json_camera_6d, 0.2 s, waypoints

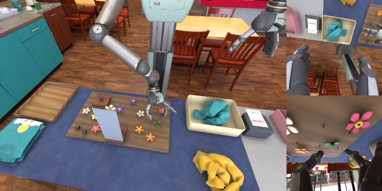R 85 123 789, 14 97 21, 97 -18 15, 56, tips 0 -38 145, 23 103 129, 0 36 146, -23 103 129. L 451 -192 570, 0 69 72, -99 -8 7, 126, tips 0 76 145, 23 -74 147, 0 -74 147, -23 -74 147. Base. Camera 718, 0 -69 -72
{"right": {"position": [0.085, 0.123, 0.789], "rotation": [-0.180, -0.187, 0.966, 0.973, -0.177, 0.147], "gripper": 0.056, "thumb": [0.000, -0.038, 0.145], "index": [0.023, 0.103, 0.129], "middle": [0.000, 0.036, 0.146], "ring": [-0.023, 0.103, 0.129]}, "left": {"position": [0.451, -0.192, 0.570], "rotation": [-0.104, 0.720, -0.686, -0.995, -0.076, 0.070], "gripper": 0.126, "thumb": [0.000, 0.076, 0.145], "index": [0.023, -0.074, 0.147], "middle": [0.000, -0.074, 0.147], "ring": [-0.023, -0.074, 0.147]}, "base": [0.000, 0.000, 0.000]}

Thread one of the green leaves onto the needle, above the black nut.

{"right": {"position": [0.084, 0.128, 0.793], "rotation": [-0.180, -0.187, 0.966, 0.973, -0.176, 0.147], "gripper": 0.057, "thumb": [0.000, -0.038, 0.145], "index": [0.023, 0.102, 0.129], "middle": [0.000, 0.036, 0.146], "ring": [-0.023, 0.102, 0.129]}, "left": {"position": [0.451, -0.192, 0.570], "rotation": [-0.104, 0.720, -0.686, -0.995, -0.076, 0.071], "gripper": 0.126, "thumb": [0.000, 0.076, 0.145], "index": [0.023, -0.074, 0.147], "middle": [0.000, -0.074, 0.147], "ring": [-0.023, -0.074, 0.147]}, "base": [0.000, 0.000, 0.000]}
